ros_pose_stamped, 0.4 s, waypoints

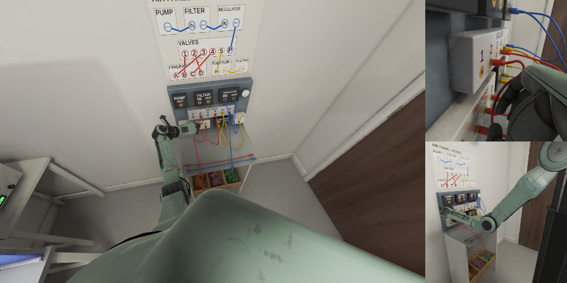R 462 -620 903, 16 -56 -81, -82 -54 21, 7, tips 22 38 128, 23 76 131, 8 53 89, -14 49 80. Base. Head -65 52. Camera 61 -69 1625, 26 -56 -79, -91 -42 0
pose: {position: {x: 0.4625, y: -0.6198, z: 0.9035}, orientation: {x: 0.853, y: -0.424, z: 0.205, w: 0.226}}
gripper: {position: 0.0072}
thumb: {thumb_x: 0.0221, thumb_y: 0.0380, thumb_z: 0.1282}
index: {index_x: 0.0235, index_y: 0.0760, index_z: 0.1306}
middle: {middle_x: 0.0083, middle_y: 0.0527, middle_z: 0.0889}
ring: {ring_x: -0.0135, ring_y: 0.0486, ring_z: 0.0797}
base: {forward: 0.0000, left: 0.0000, turn_left: 0.000}
head: {pan: -1.142, tilt: 0.907}

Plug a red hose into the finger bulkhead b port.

pose: {position: {x: 0.4468, y: -0.5905, z: 0.9101}, orientation: {x: 0.895, y: -0.349, z: 0.206, w: 0.184}}
gripper: {position: 0.0118}
thumb: {thumb_x: 0.0221, thumb_y: 0.0351, thumb_z: 0.1282}
index: {index_x: 0.0224, index_y: 0.0786, index_z: 0.1306}
middle: {middle_x: 0.0083, middle_y: 0.0527, middle_z: 0.0890}
ring: {ring_x: -0.0135, ring_y: 0.0485, ring_z: 0.0794}
base: {forward: 0.0002, left: 0.0000, turn_left: 0.000}
head: {pan: -1.141, tilt: 0.907}
